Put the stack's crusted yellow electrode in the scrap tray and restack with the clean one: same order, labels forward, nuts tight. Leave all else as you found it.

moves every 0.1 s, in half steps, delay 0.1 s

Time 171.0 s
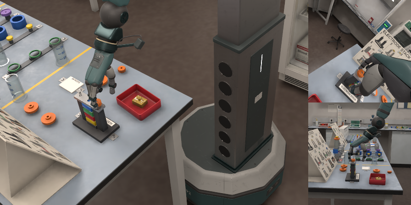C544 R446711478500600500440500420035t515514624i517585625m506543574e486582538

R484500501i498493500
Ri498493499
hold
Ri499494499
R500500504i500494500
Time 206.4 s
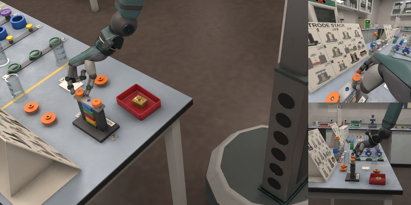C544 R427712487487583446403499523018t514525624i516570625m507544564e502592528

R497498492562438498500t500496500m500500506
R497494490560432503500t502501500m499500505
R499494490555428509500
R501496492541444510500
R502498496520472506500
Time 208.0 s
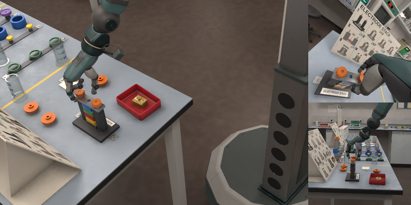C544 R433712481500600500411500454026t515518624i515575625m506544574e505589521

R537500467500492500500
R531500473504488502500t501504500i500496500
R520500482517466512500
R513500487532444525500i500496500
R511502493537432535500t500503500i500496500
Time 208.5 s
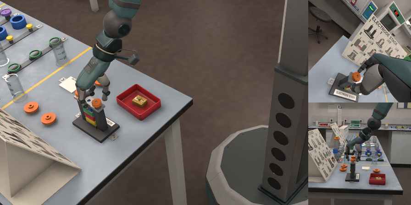C544 R441712474493599508422499437022t515521624i515572625m506544574e508587517

R512504497536432543500i500496500
R512504499531436553500t500503500i500496500
R512504499527444555500t500503500i500496500
R508504501517466536500i500496500
R502502500505490511500t500503500i500496500
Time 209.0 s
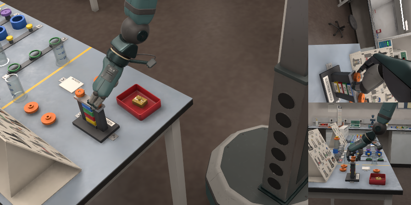C544 R442712474445581519468500405015t516525624i516567625m506544574e509588514

R496498502493514485500i500501500
R494496501485530467500t500503501
R492496501482538460500t500505499i501491498m500500499
R492496499479542462500t502519494i503477492m500500497
R492496501477544466500t503532487i505466485
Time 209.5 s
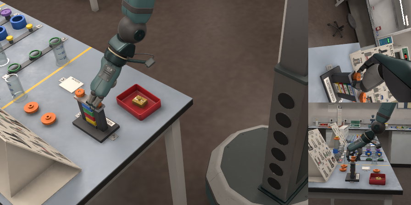C544 R441712474466592519449500414011t515528624i516565625m506544574e508587515

R494496503477546470500t505535484i506465483m500500497
R495496506474548474500t507536484m500500497
R495496508472548477500m500500497
R495498508472550479500m500500497
R495498510470550481500t514536484m500500497
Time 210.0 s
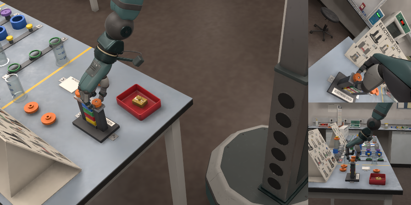C544 R441712474496600504418499443009t507529623i517562625m506544569e507587517

R495498514469550485500
R497498514467548487500t519535484m500500497
R499500514465548491500
R499500516463548493500t520535484m500500497
R501502514460546496500
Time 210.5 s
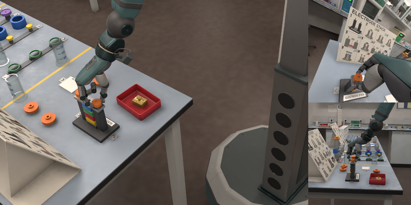C544 R441712474504596473401500483008t505531622i517563625m506544565e506587519

R501504514458544500500
R503504514454542502500t520534484m500501499
R503506510453536506500t513527489i504473488
R501504506467524505500t501510497i501490497m500500501
R500502504484510505500t494500499i501501500m500499501
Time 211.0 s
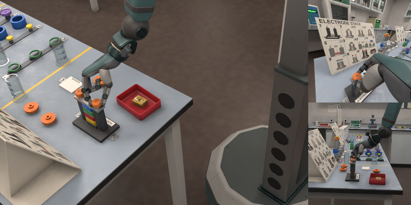C544 R441712475488579439402500519010t514529624i515564625m506545562e505592520

R500500504500500502500t495498499i501503500
R498500502512492499500t497496500i501504500
R496498496535476495500t501494501i500506500m500499505
R495496493555456495500t503494501i499504500m500500506
R497494492562442500500t504494501i499502500m500500506
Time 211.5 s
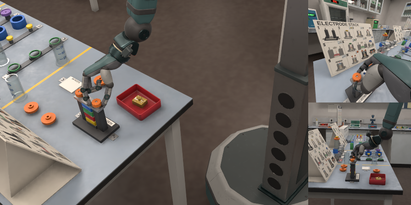C544 R441712475495586450400499509018t511524624i516570625m506543566e506589520

R497494490560434505500t503499501m500500506
R499494490555430513500t502501500m500499503
R503496492549432516500t501502500m500500502
R503498494529456511500m500501502
R500500496512484505500
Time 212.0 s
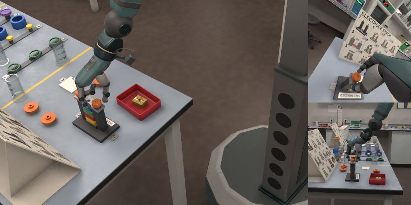C544 R441712475501600498412500452020t515522624i515571625m506543573e507587518

hold
R500498500500500500500
hold
hold
hold
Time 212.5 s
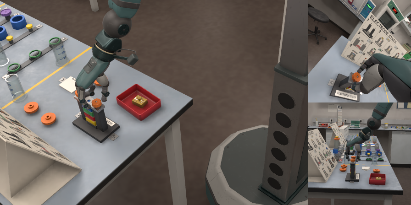C544 R441712475500600500414500449020t515523624i515571625m506544574e507587518

R495500506500502500500t500496500i499504500
R487500513500504500500
R474500524500506500500i500503500
R465500533500508500500
R458500538500510500500
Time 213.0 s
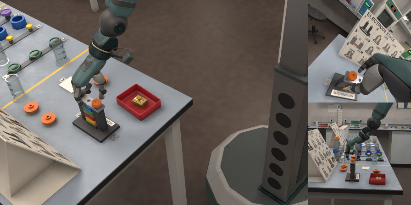C544 R436712479500600500412500453026t515519624i515575626m506544574e505588521

R456500538500508502500
R463500535500508502500
R474500526504502502500t500504500i500496500
R487500511519474512500t501510499i501491499m500500499
R502500500534444523500t500505500i500496500m500499500
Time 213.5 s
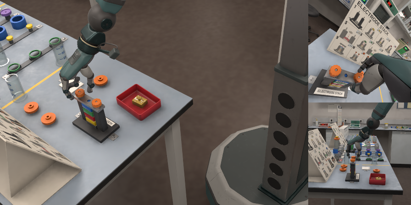C544 R427712486497600505413499451020t515523624i516571625m506544574e503592525

R509500495541432534500t500504500i499496500
R511502495541432540500t500502500i499497500m500500501
R512504497538436548500t500503500i500495500
R512506499534444551500t500504500i500495500
R508504501521466536500t500499500i500499500
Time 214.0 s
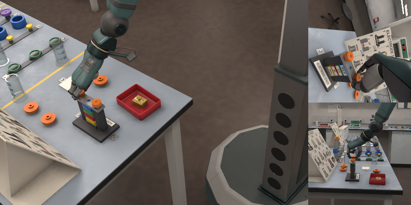C544 R428712486450583524456500410013t516527624i515566626m506543575e505591521

R502502502505490511500t500513496i502486495m500500498
R496498502491514485500t502527490i505472489m500500497
R492496501483530468500t504536484i507465483m500500497
R492494501477538462500m500500497
R492496501475542464500m500500497
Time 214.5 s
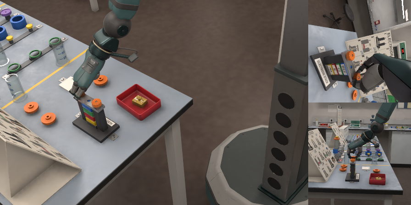C544 R428712486464590523445500417009t515529624i516564625m506544571e504591522

R489496505473546467500m500500497
R489496507472548471500t507536484i506468484m500500497
R491496509472548475500
R493496509470550479500t510536484m500500497
R495498512469550483500
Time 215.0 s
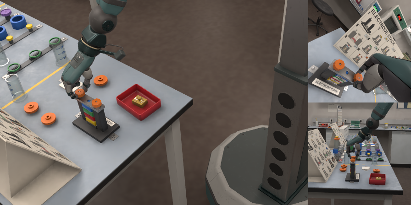C544 R428712485495600507415500447009t508529623i516562624m506544567e503592524

R495498512467550485500t514536484i505469485m500500497
R495498514467550487500t517536484
R497498516465550489500
R499500516463550493500t521535484m500501499
R501500516460548496500
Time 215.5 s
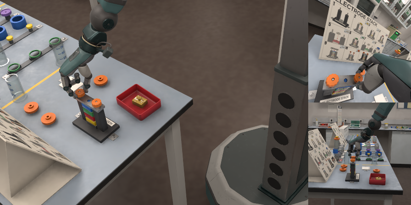C544 R427712485502597476401500489006t502532622i519561624m506544564e502591526

R500502518458546500500t525534484i503469484m500501499
R500504518456544502500
R503504516453542506500t525533484
R503506514455538510500t517526490i502472487
R501506510467526509500t509508499i500490497
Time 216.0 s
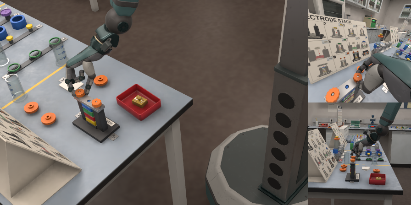C544 R428712487485581444403500526007t501533621i518564626m506545563e502593528

R499506508481514506500t502498501i500500499
R498504500498502504500t501496501i501502500
R496502498512492499500t502494501i501503500
R494498495533476493500t509490502i499506500m500499505
R492496495551458491500t514490503i498506500m500499506
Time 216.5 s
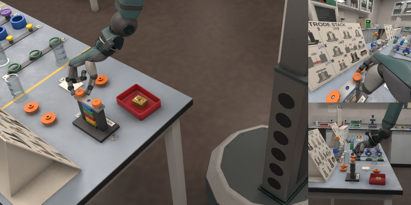C544 R428712487487584447403500523015t504527622i518569626m506544564e502593528

R495494493561444495500t515492503i497502500m500500506
R497494492560434499500t511496502i498499500m500500506
R499494490558430507500t502501500m500500505
R501496492551432511500t498503500
R500498496531456509500m500500502
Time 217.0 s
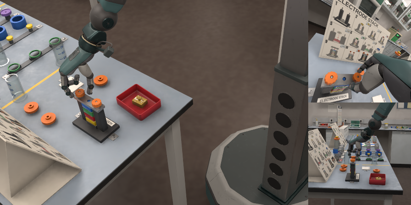C544 R427712486502600491404499471022t517520625i515571626m506544573e502591526

R502500498t498502500
hold
R500500498500500500500
hold
hold
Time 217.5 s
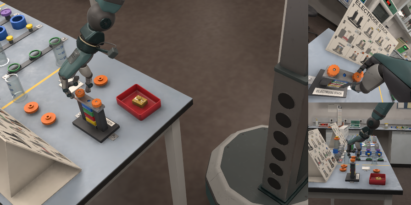C544 R427712486500600500409500458020t515523625i515571626m507544574e503592525

hold
R502480502t500494500i500506500
R504460502
R519442510
R542436520
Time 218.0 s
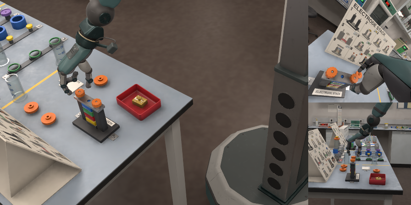C544 R428707487500600500409500458027t515518625i515576626m507544574e503587525

R565442532
R585456540
R594464545
R594468545
R589470542500502498500
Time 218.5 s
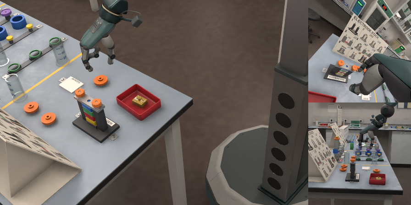C544 R447694496499600500409499458029t515517625i515577626m507544574e507564527

R579474539
R563480532
R546486522
R527492512
R515496507
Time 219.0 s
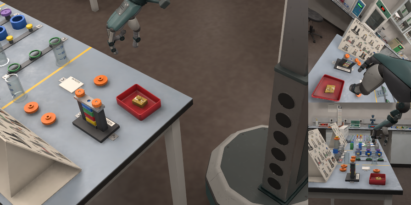C544 R465688505499600500409499459029t515517625i515577626m507544574e512551530

hold
hold
hold
hold
hold
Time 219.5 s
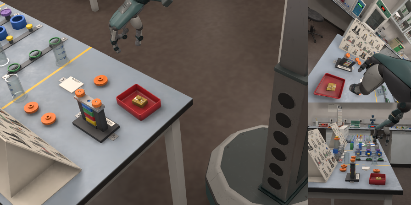C544 R465688505500600500409500459029t515517625i515577626m507544574e513551530

hold
hold
hold
hold
hold
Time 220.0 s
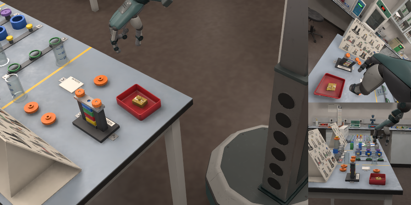C544 R465688505500600500409500459029t515517625i515577626m507544574e513551530

done
